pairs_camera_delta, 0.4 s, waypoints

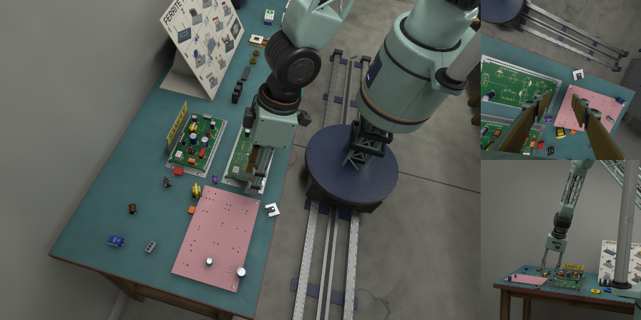R 34 43 812, -18 68 71, -4 71 -70, 60. Base. Camera 772, 7 -55 -84

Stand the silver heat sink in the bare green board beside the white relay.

position x=+62 y=+59 z=-10 rotation rx=+7.2 ry=-27.9 rz=-1.7 | base forward=+0 left=+0 turn_left=+0.0
